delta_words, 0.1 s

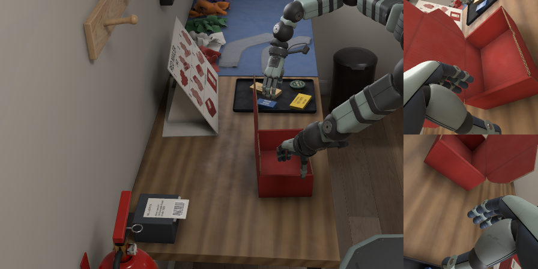R 205 992 1693, 1 100 0, -45 1 -90, 66, tips 12 0 104, 18 78 105, 3 79 105, -11 79 102. L 207 960 1228, -4 100 6, 40 7 -91, 69, tips 12 2 105, 17 -80 106, 3 -80 105, -10 -81 102. Base. Camera 1105, -3 57 82, 100 5 0

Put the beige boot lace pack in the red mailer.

R left 4 down 11 away 54 tipaway 1 cw 4 open 1t500500500i500500500m500500500r500500500 L up 4 near 4 tipaway 4 ccw 6 tipright 7 open 1t500501500i500500500m500500500r500501500 B500500500
